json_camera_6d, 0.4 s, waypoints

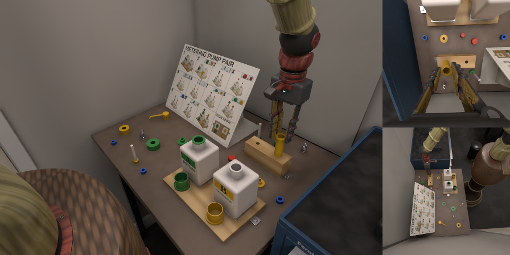R 268 17 723, 8 80 59, -62 -42 66, 30. Base. Camera 610, -8 -80 -59
{"arm": {"position": [0.268, 0.017, 0.723], "rotation": [-0.777, 0.421, -0.467, -0.624, -0.424, 0.656], "gripper": 0.030}, "base": [0.000, 0.000, 0.000]}

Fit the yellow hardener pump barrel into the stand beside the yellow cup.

{"arm": {"position": [0.261, -0.031, 0.685], "rotation": [-0.777, 0.423, -0.466, -0.624, -0.424, 0.656], "gripper": 0.027}, "base": [0.000, 0.000, 0.000]}
